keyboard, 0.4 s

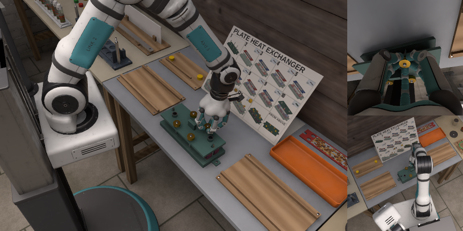R 141 804 743, -13 99 -1, -53 -8 -85, 21, tips 0 -19 146, 17 -6 145, 11 14 145, -11 15 147, -18 -6 147. Base. Camera 886, 1 71 70, 100 -2 0

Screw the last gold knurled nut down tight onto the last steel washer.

> d1 r4 k3 e24 x13 thumb 0 -16 10 index 18 -6 11 middle 6 14 8 ring -7 18 10 little -22 -5 15
